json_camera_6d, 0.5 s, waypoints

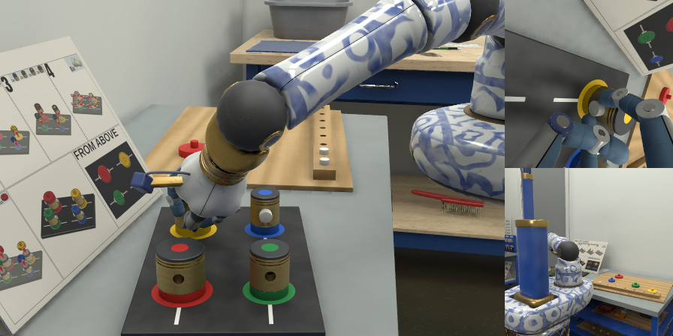R -86 73 837, -34 51 79, 25 -76 60, 31, tips 0 29 102, 18 10 147, -18 10 147. Base. Camera 399, 0 -94 -34
{"arm": {"position": [-0.086, 0.073, 0.837], "rotation": [-0.907, -0.401, -0.131, 0.251, -0.762, 0.597], "gripper": 0.031, "thumb": [0.000, 0.029, 0.102], "index": [0.018, 0.010, 0.147], "middle": [-0.018, 0.010, 0.147]}, "base": [0.000, 0.000, 0.000]}

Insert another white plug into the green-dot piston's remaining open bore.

{"arm": {"position": [-0.071, -0.045, 0.812], "rotation": [-0.978, -0.179, -0.108, 0.051, -0.703, 0.710], "gripper": 0.031, "thumb": [0.000, 0.029, 0.102], "index": [0.018, 0.011, 0.147], "middle": [-0.018, 0.010, 0.147]}, "base": [0.000, 0.000, 0.000]}
